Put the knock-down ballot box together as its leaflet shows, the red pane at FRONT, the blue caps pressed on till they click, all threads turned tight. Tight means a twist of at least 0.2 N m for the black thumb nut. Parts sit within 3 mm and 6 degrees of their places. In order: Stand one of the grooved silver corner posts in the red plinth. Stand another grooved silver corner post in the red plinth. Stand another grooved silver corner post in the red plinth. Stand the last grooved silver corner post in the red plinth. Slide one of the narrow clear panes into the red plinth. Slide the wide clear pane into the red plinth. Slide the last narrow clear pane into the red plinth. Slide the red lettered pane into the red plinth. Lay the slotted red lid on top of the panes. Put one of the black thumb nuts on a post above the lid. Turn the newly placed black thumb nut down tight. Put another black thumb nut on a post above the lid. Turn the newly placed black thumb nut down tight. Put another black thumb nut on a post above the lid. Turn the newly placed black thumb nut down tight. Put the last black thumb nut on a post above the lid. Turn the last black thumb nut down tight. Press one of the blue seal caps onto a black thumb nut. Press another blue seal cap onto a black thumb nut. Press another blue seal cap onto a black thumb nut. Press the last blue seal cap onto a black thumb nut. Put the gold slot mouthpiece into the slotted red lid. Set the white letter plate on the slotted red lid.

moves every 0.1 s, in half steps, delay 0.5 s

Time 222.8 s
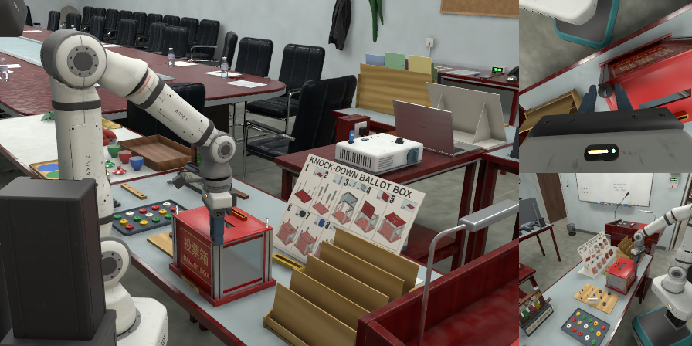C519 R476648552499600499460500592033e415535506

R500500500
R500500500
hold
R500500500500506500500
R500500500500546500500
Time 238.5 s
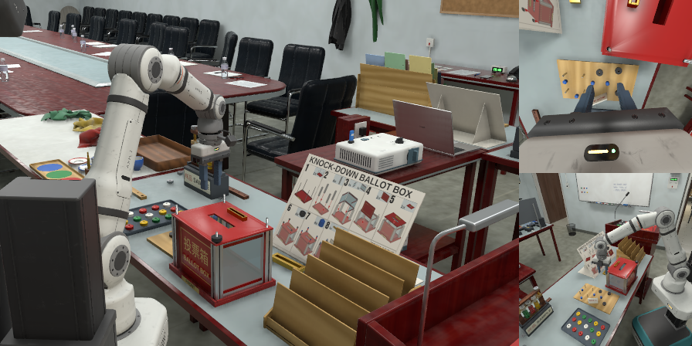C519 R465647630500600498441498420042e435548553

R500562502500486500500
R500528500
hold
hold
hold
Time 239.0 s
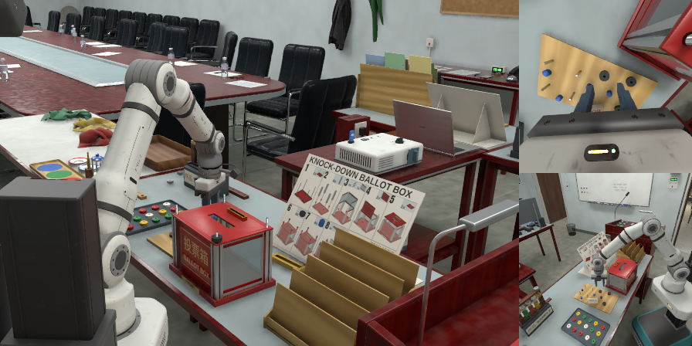C519 R465674635500600499466499406042e439558567

R502514500
R504526500502502500500
R504532502
R502530500
R502528500
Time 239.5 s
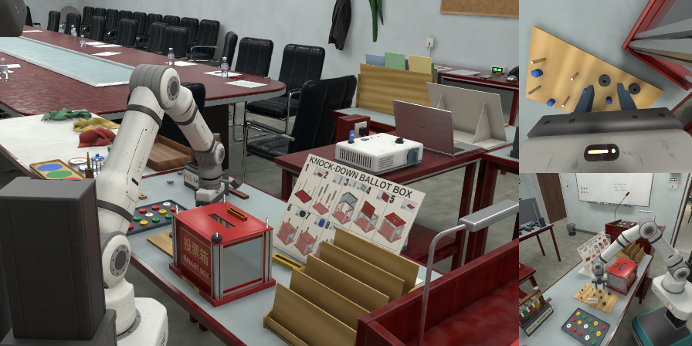C519 R465678635500600499468499405042e440559569

R500526500
R500516500
hold
hold
R500500500500500500460
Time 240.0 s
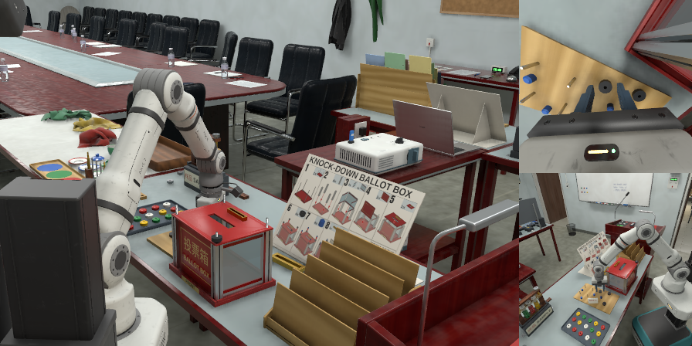C519 R465686635500600500467500405042e441562572

R500500500500500500460
R500500500500500500460
hold
hold
R500498500500500500461
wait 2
R500496500
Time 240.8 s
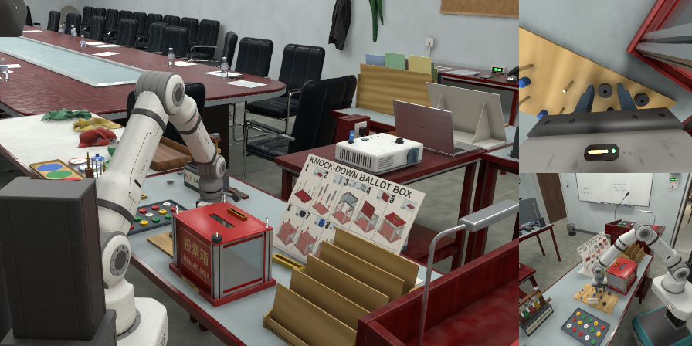C519 R465688635500600500467500405039e442563573

R500468500
R500436500500498500500
R500412498500486500500
R500402498498474500500
R502400496498466500500
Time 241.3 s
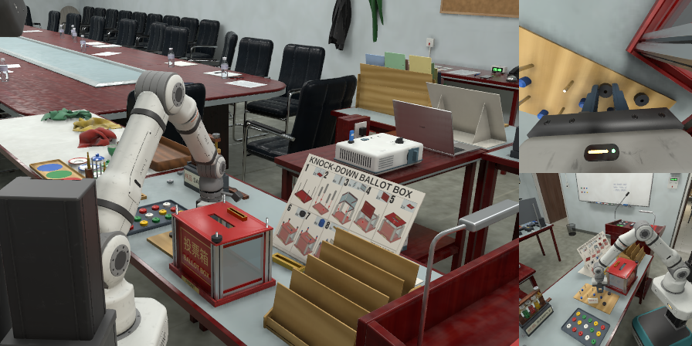C519 R465687635500600500467500405024e442563573

R504404492500462500500
R507412484500462500500
R509418480500462500500
R513428477498460500500
R515436473498462500500
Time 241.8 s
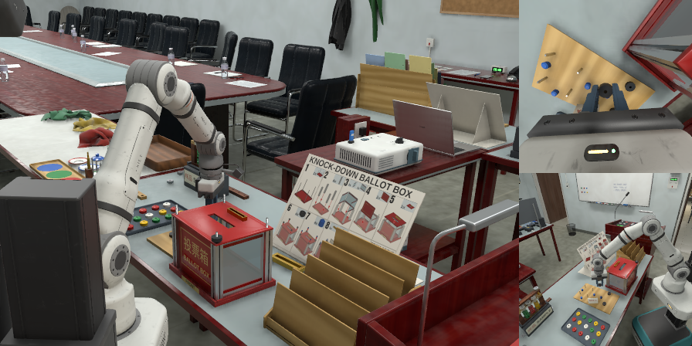C519 R466665635500600499484499401024e438554562

R519446467500462500500
R520454459500462500500
R524462453500464500500
R526468451498466500500
R524484455498466500500
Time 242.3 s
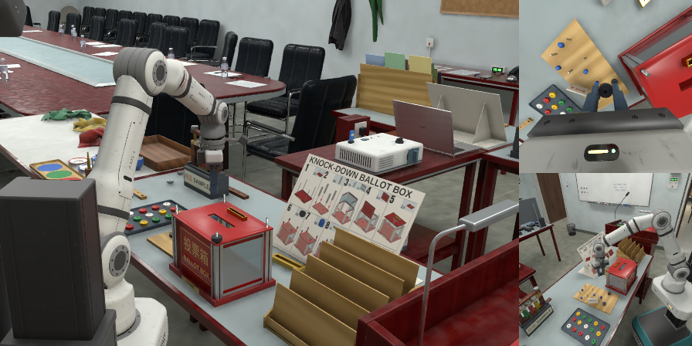C519 R469644629500600499520499402024e435547551

R519504465500466500500
R511526480500470500500
R504538490498476500500
R502528498
R502510500500496500500
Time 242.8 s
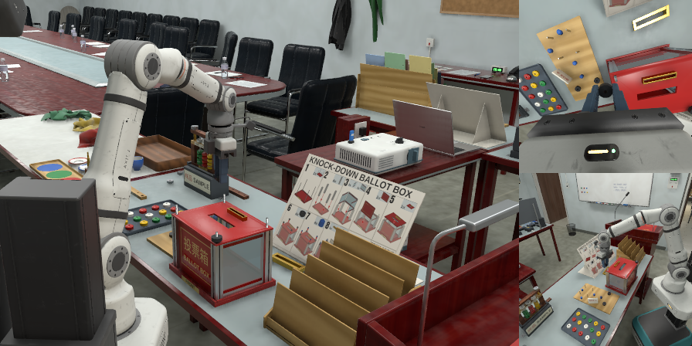C519 R475634617499600499552500415024e434542540

hold
hold
R500504500
R498508500
R498510500
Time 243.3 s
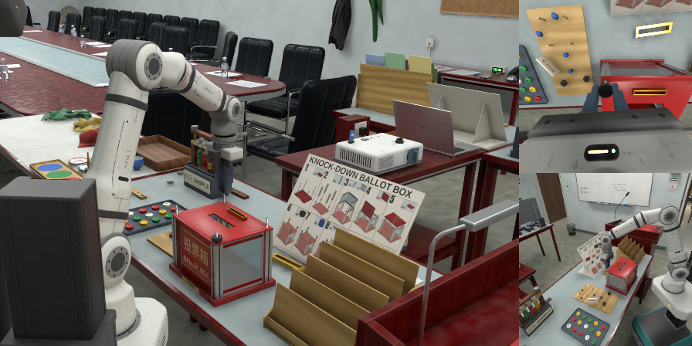C519 R476640614499600499566500425024e435543541

R500510500
R500508500
R500508500
hold
hold
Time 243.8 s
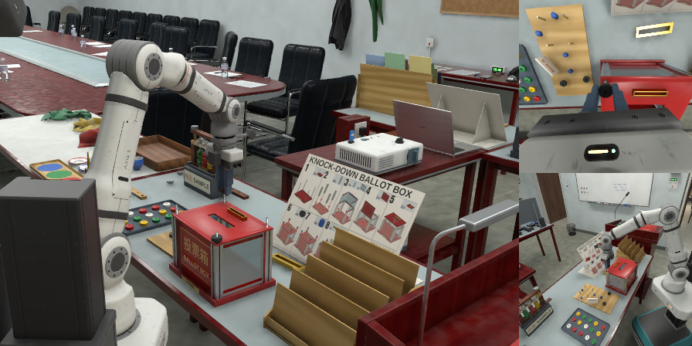C519 R476642614499600499566500425024e436543541

hold
R500510500
R500518500
R500520500
R500516500500508500500
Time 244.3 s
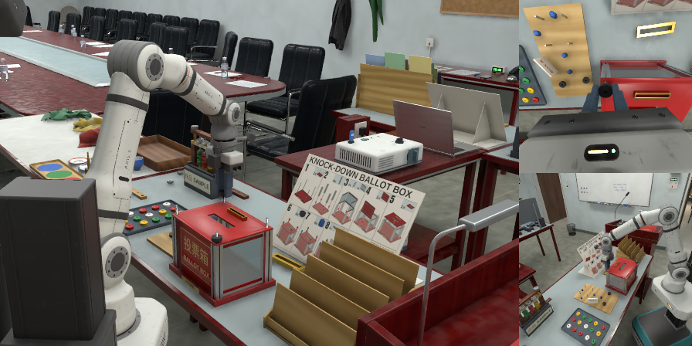C519 R476643614499600499566500425024e436543542

R500510500500546500500
R500504500502588500500
R500500500500608500500
R500500500500612500500
R500500500500612500500
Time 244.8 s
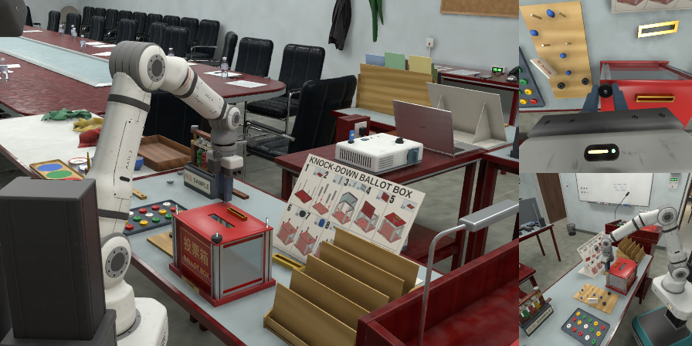C519 R476647614499600499564500424024e437544543

R500500500500612500500
R500500500500612500500
R500500500500612500500
R500500500500612500500
R500500500500610500500
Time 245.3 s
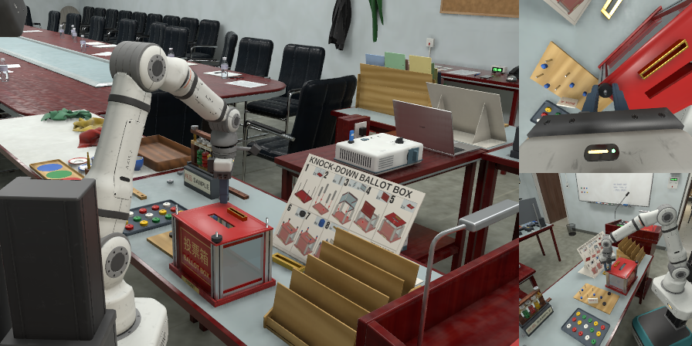C519 R476648614499600499476499403024e437544543

R500500500500610500500
R500500500500606500500
R500500500500574500500
R500500500500538500500
R500500500500516500500
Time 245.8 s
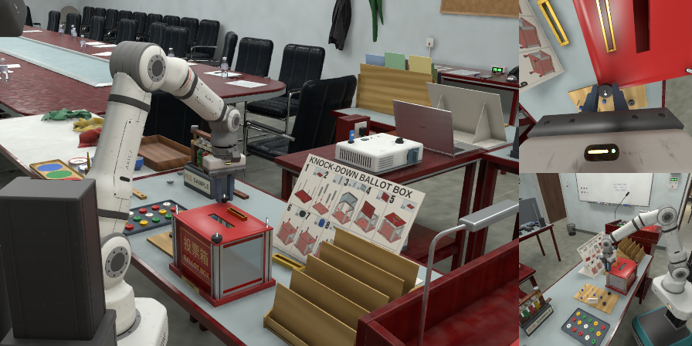C519 R476648614499600500404499472024e437544543

hold
hold
R500500500500454500510
R500500500500406500509
R500500500500388500500
